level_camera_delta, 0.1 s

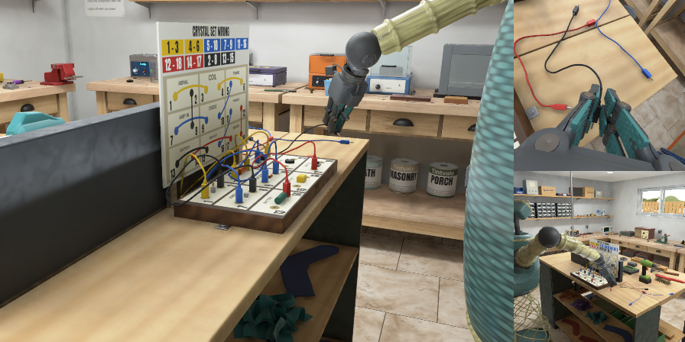R 213 240 1342, -20 86 48, 92 0 38, 11. Base. Camera 1219, 0 27 96, 100 -2 0

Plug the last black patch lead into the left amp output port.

R469519456508520502497 B500500500
